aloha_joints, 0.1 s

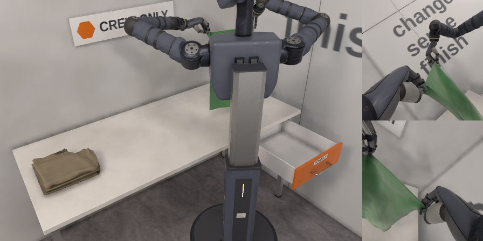R joints 102 43 -74 114 72 -86 58, 526 -120 1363, 8 2 -100, 97 21 8, 0, tips 16 48 121, 20 60 126, 3 58 125, -12 52 122, -28 54 109. L joints 127 58 -129 104 13 33 87, 529 120 1361, 20 -63 -75, -23 71 -66, 0, tips 17 -49 121, 20 -58 125, 3 -54 125, -13 -50 122, -28 -53 109. Torso joints 889. Base. Camera -1318 263 1877, 86 2 -51, -1 -100 -4
[2.211, 1.012, -2.257, 1.822, 0.219, 0.584, 1.523, 0.00, 0.017, -0.049, 0.121, 0.020, -0.058, 0.125, 0.003, -0.054, 0.125, -0.013, -0.050, 0.122, -0.028, -0.053, 0.109, 1.777, 0.759, -1.292, 1.991, 1.257, -1.509, 1.012, 0.00, 0.016, 0.048, 0.121, 0.020, 0.060, 0.126, 0.003, 0.058, 0.125, -0.012, 0.052, 0.122, -0.028, 0.054, 0.109, 0.889, 0.000, 0.000, 0.000]

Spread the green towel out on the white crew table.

[2.212, 1.013, -2.258, 1.823, 0.219, 0.582, 1.523, 0.00, 0.021, -0.080, 0.100, 0.020, -0.032, 0.113, 0.005, -0.044, 0.119, -0.013, -0.050, 0.122, -0.028, -0.053, 0.109, 1.776, 0.762, -1.291, 1.991, 1.258, -1.507, 1.009, 0.00, 0.021, 0.080, 0.100, 0.019, 0.034, 0.114, 0.005, 0.046, 0.119, -0.012, 0.052, 0.122, -0.028, 0.054, 0.109, 0.889, 0.000, 0.000, 0.000]
